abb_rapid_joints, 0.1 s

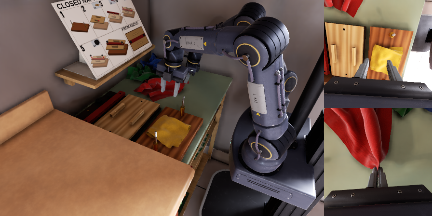R joints -46 50 -68 102 43 44 -58, 512 -223 55, 22 1 -97, 36 -93 7, 2. L joints -20 21 1 93 -20 69 -62, 461 120 197, 10 -5 -99, -100 -1 -10, 45. Torso joints 438. Base. Camera 161 797 680, 35 -71 -61, -89 -45 1
T_ROB_R: MoveAbsJ [-46.0,50.3,-68.3,101.9,42.7,43.6,-58.0], vmax, fine, tool0;
T_ROB_R: g_MoveTo 2.3;
T_ROB_L: MoveAbsJ [-20.1,20.6,1.4,92.9,-20.1,68.9,-61.6], vmax, fine, tool0;
T_ROB_L: g_MoveTo 45.3;
Set_torso [438.0];
Set_base [0.0,0.0,0.0];

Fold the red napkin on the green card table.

T_ROB_R: MoveAbsJ [-44.3,45.8,-69.1,106.3,38.6,43.7,-64.8], vmax, fine, tool0;
T_ROB_R: g_MoveTo 4.7;
T_ROB_L: MoveAbsJ [-20.1,20.6,1.4,93.0,-20.1,68.8,-61.6], vmax, fine, tool0;
Set_base [-0.1,0.0,0.0];
